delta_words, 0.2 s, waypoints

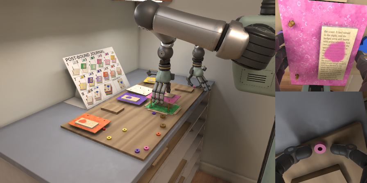R 392 499 1344, 0 100 0, 63 0 -78, 27, tips 0 -23 129, 23 102 129, 0 22 130, -23 102 129. L 140 433 1024, 1 100 1, 52 -1 85, 111, tips 0 66 145, 23 -63 147, 0 -62 147, -23 -62 147. Base. Camera 1373, 0 37 93, 100 -1 0

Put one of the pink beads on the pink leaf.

R right 0 open 1t500500500i500500500m500500500r500500500 L down 18 close 15t500497501i500501500m500503501r500502500 B500500500
